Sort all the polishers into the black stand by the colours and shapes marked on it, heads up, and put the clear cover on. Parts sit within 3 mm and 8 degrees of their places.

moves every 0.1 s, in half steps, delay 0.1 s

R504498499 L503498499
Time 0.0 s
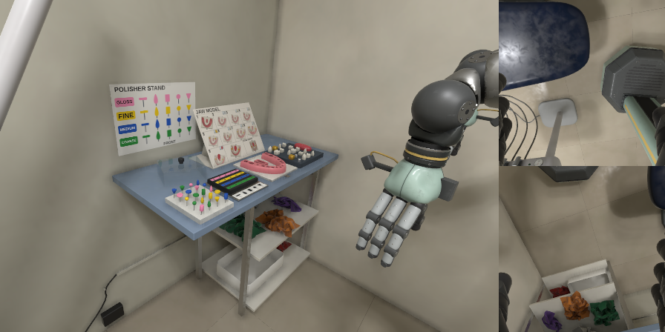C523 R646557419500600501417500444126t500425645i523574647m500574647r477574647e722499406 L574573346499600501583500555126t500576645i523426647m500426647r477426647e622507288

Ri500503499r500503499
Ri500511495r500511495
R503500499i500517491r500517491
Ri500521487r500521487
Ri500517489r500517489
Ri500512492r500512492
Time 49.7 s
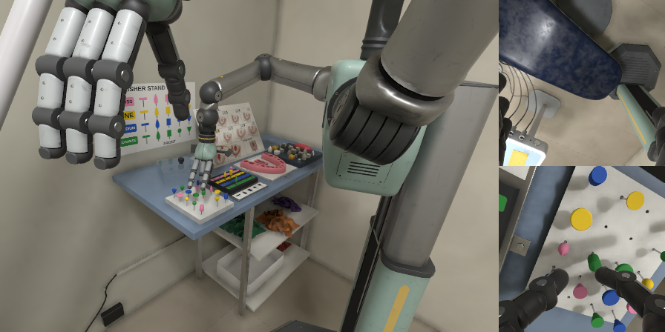C523 R471611468498599489481489402023t500479645i523603629m500520647r477602629e523513523 L476518312499600500528500596126t500576645i523426647m500426647r477426647e551452299

R498498487
hold
hold
hold
hold
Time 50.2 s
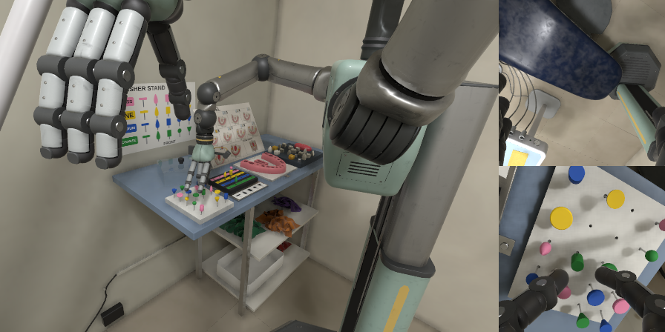C523 R470611465498599489481489403023t500479645i523603629m500520647r477602629e520513520 L476518312499600500528500596126t500576645i523426647m500426647r477426647e551452299

hold
R503500503
hold
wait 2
R504516501
R504532501
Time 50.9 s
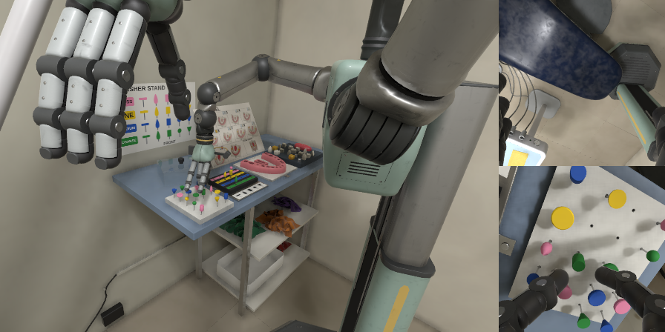C523 R470611465498599489481489403023t500479645i523603629m500520647r477602629e520513520 L476518312499600500528500596126t500576645i523426647m500426647r477426647e551452299

R504534501
R502524501
R502512501
hold
hold
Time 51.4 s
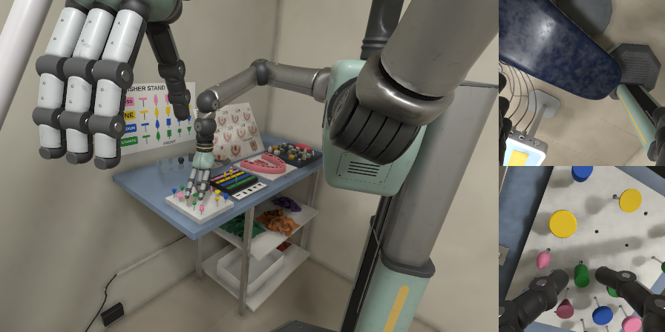C523 R470618465498599489481489403023t500479645i523603629m500520647r477602629e519517520 L476518312499600500528500596126t500576645i523426647m500426647r477426647e551452299

Rt500502500m500498500
Rt500505500m500495500
Rm500495500
Rt500505500m500495500
Rt500505500m500495500
Rt500505500m500495500
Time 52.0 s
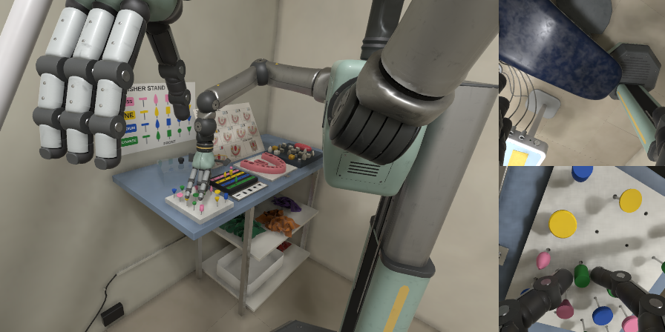C523 R470618465498599489481489403014t500483645i523603629m500515647r477602629e520517520 L476518312499600500528500596126t500576645i523426647m500426647r477426647e551452299

Rt500501500m500498500
Rt500503498i500498502m500494497r500498501
R502494501t500504498i500494505m500491496r500494505
R502468501r500494505
R503440503t500506498i500494505m500491497r500494505
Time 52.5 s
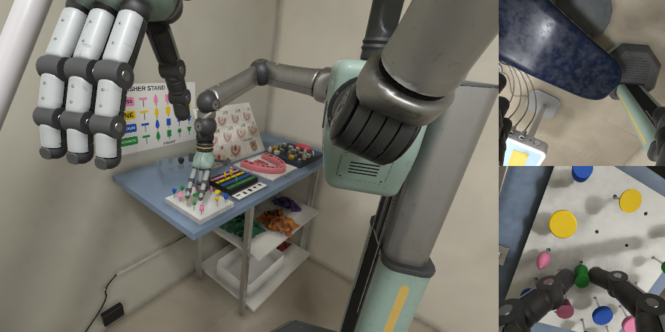C523 R470617465498599489481489403010t500485645i523601631m500513647r477600631e520517520 L476518312499600500528500596126t500576645i523426647m500426647r477426647e551452299

R512422510i500494505r500494505
R526420523i500494505r500493505e533454523
R551446545i500494504r500493504e554466542
R574474565500502500500i500497502r500495503
R585492575r500495503
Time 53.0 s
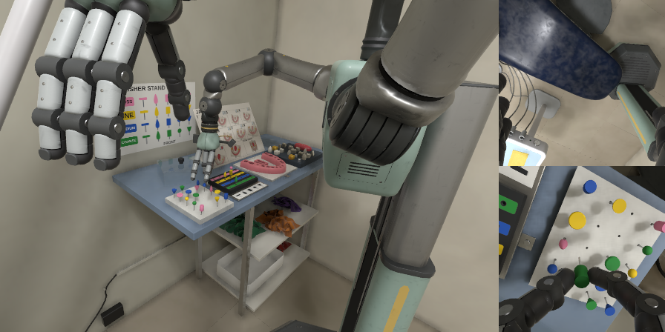C523 R475600470497599489481489403009t500485645i523592638m500512647r477590639e528507526 L476518312499600500528500596126t500576645i523426647m500426647r477426647e551452299

R585496577i500497501r500494503
R585500575
R582502572501502498500i500497502
R574518564i500495503e587518536
R560536550e564520523
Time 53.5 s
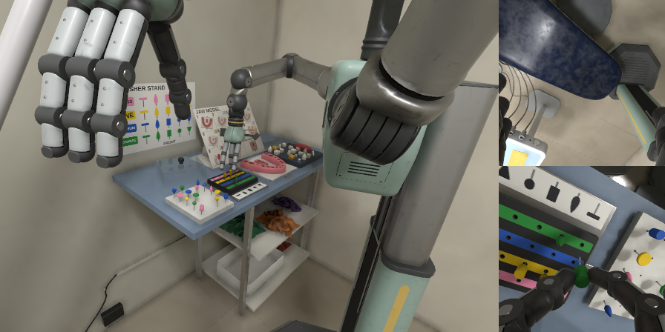C523 R497600490497599489479489403009t500485645i523587640m500512647r477582643e554510543 L477518313499600500528500596126t500576645i523426647m500426647r477426647e551452299

R535546530i500497501
R513544511i500498501
R502526501
R501508498
hold
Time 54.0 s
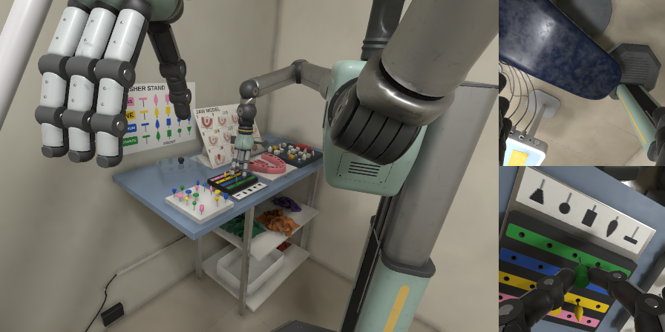C523 R505610498498599489479489403009t500485645i523583643m500512647r477582643e562515546 L476518313499600500528500596126t500576645i523426647m500426647r477426647e551452299

hold
hold
hold
hold
R501498498
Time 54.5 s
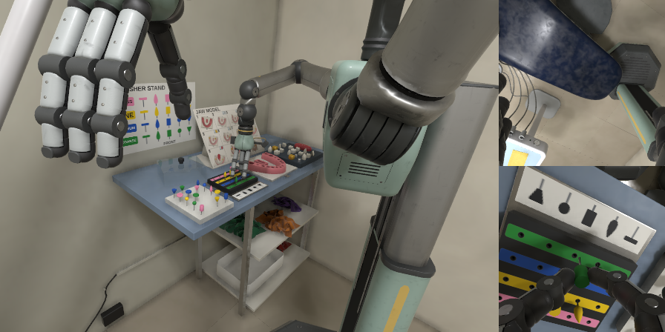C523 R505610498498599489479489403009t500485645i523583643m500512647r477582643e562515546 L477518313499600500528500596126t500576645i523426647m500426647r477426647e551452299

hold
hold
hold
R503506505
R505514510
R504516508
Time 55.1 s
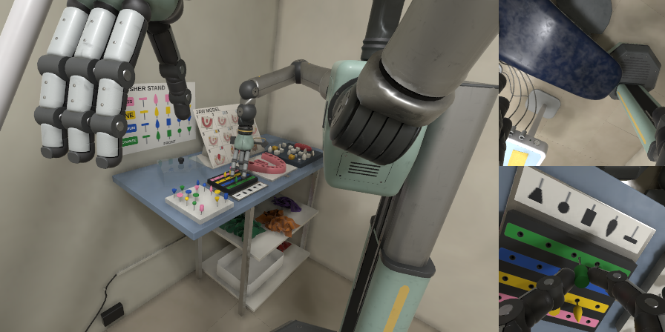C523 R505610498498599489479489403009t500485645i523583643m500512647r477582643e562515546 L477518312499600500528500596126t500576645i523426647m500426647r477426647e551452299

R499512504
R498508499
R501506498
R503504499
hold
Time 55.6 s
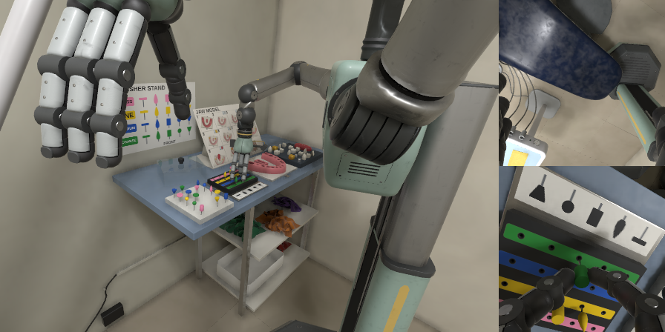C523 R505614499498599489479489403009t500485645i523583643m500512647r477582643e562517546 L476518313499600500528500596126t500576645i523426647m500426647r477426647e551452299

hold
hold
R503504499
R503510499
R503512499
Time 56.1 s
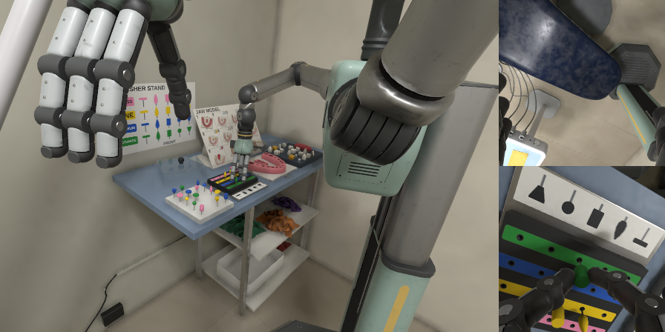C523 R505615499498599489479489403009t500485645i523583643m500512647r477582643e562517546 L477518312499600500528500596126t500576645i523426647m500426647r477426647e551452299

R501512498
hold
hold
hold
Rt500504499m500494498
Rt500501499m500498499
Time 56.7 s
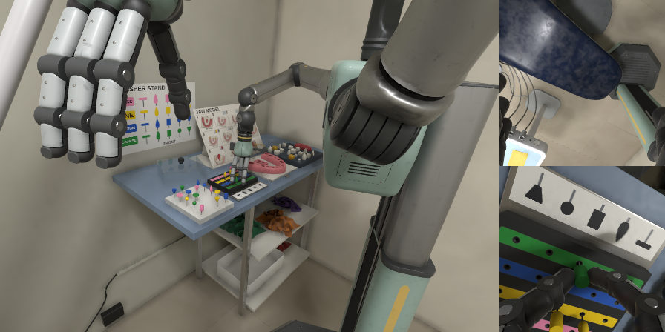C523 R505617499498599489479489403009t500485645i523583643m500512647r477582643e561518546 L477518312499600500528500596126t500576645i523426647m500426647r477426647e551452299

Rt500499500m500501500
hold
Rt500499500m500501500
Rt500499500
Rt500496500m500503500
Rt500494500i500507496m500505500r500507496
Rt500495500i500513492r500512493
Rt500497500i500513491r500513492
Rt500499500i500512491r500511493
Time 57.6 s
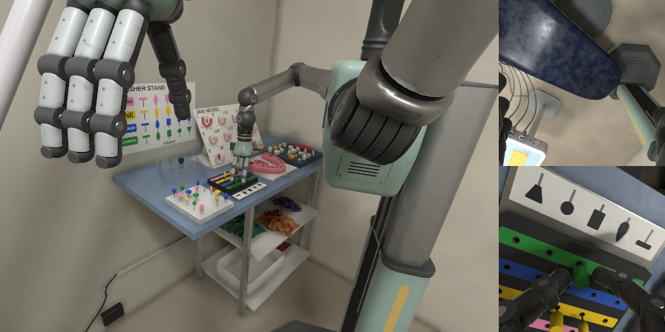C523 R505617499498599489479489403021t500479645i523591638m500519647r477590638e561518546 L476518313499600500528500596126t500576645i523426647m500426647r477426647e551452299

Ri500509493r500509493
R502494501r500507495
R501470498
R492448491i500501499
R469456467502500501500r500501499e455472484
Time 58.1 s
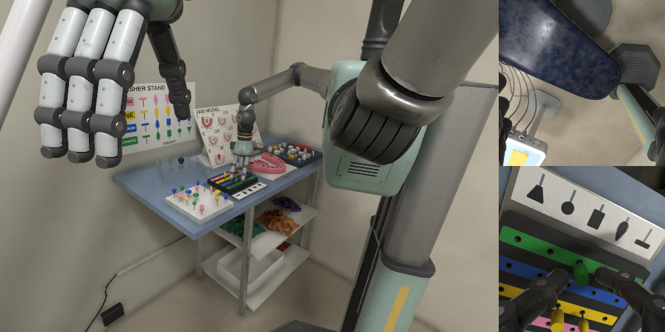C523 R505615499498599489479489403023t500479645i523602630m500519647r477601630e562517546 L476518313499600500528500596126t500576645i523426647m500426647r477426647e551452299

R445478443e415474469
R430494429503498499500e398482459
R429502427e397490448
R431504428503500499500
R431504428502500501500
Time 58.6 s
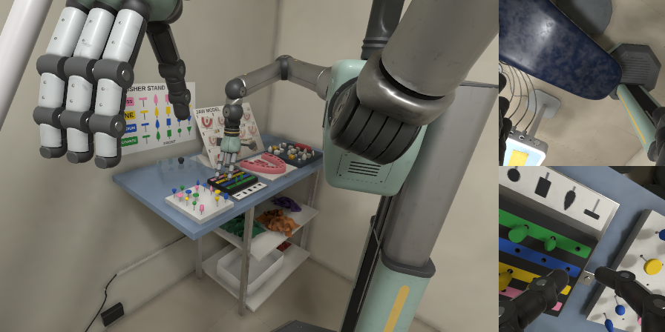C523 R491609484498600491480491403023t500479645i523602630m500519647r477602629e542512537 L476518312499600500528500596126t500576645i523426647m500426647r477426647e551452299

R433502428
R434504431502498501500
R433504433
R437504436502500501500
R453502451
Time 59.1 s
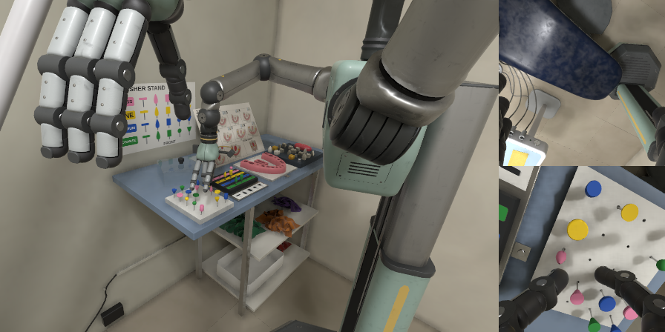C523 R472610465499600493480493402023t500479645i523602629m500519647r477602629e520513519 L477518312499600500528500596126t500576645i523426647m500426647r477426647e551452299

R470500468e472496462
R488500486e486494479
Re494500492
R501498503
hold
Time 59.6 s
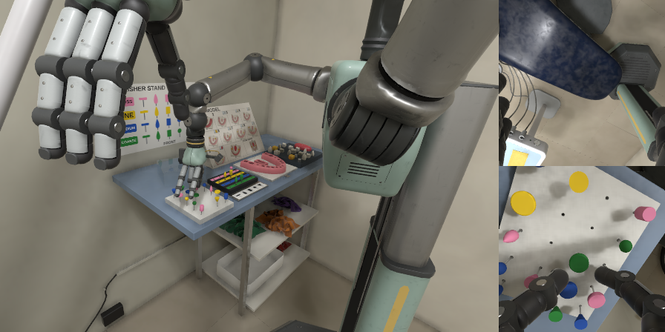C523 R464611457499600494480493402023t500479645i523602629m500519647r477602629e513513510 L477518312499600500528500596126t500576645i523426647m500426647r477426647e551452299

Rt500499500m500501499
Rt500496500m500505499
Rm500505500
hold
R504502501t500498500
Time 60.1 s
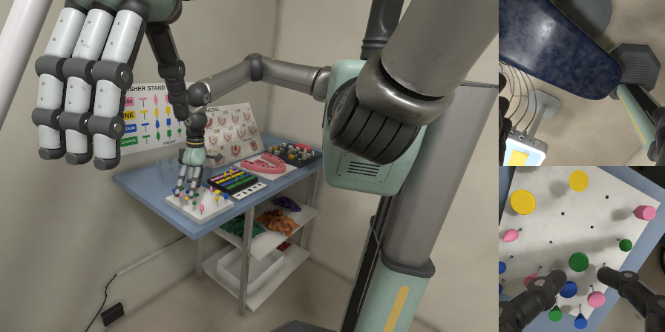C523 R464611457499600493480493402028t500476645i523602629m500522646r477602629e513513510 L476518312499600500528500596126t500576645i523426647m500426647r477426647e551452299

R503516503
R503532503
R503532503
R502524501
R502512501
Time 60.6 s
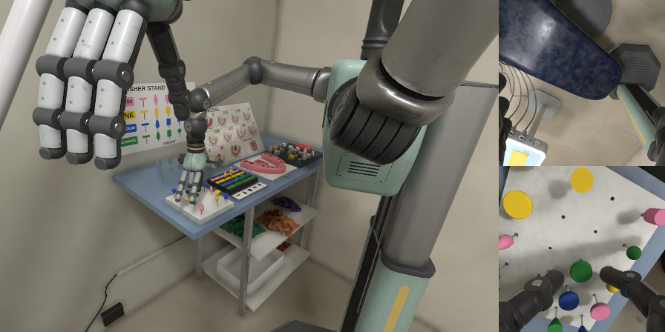C523 R464616457499600493480493402032t500475645i523602629m500524647r477602629e512516510 L476518312499600500528500596126t500576645i523426647m500426647r477426647e551452299

hold
hold
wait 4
R503498503
hold
hold
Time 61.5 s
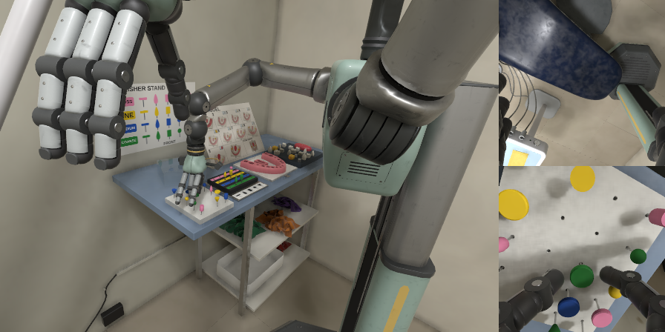C523 R464618458499600493480493402032t500474645i523602629m500524647r477602629e512517510 L476518312499600500528500596126t500576645i523426647m500426647r477426647e551452299

hold
Rt500504500m500496500
Rt500505500m500495500
Rt500505500m500495500
Rt500505500m500495500
Rt500505500m500495500
Rt500505500m500495500
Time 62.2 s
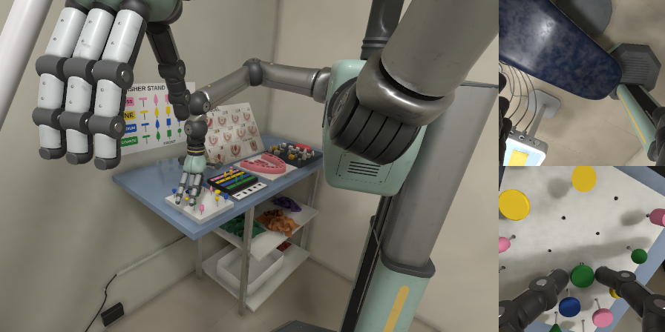C523 R464618458499600493480493402022t500479645i523602629m500519647r477602629e512517510 L476518312499600500528500596126t500576645i523426647m500426647r477426647e551452299

Rt500501500m500497499
Rt500504498i500497503m500492496r500497503
R502484501i500494505m500491496r500494505
R502458501t500507498i500494505m500490497
R505434504i500494505m500491498r500494505
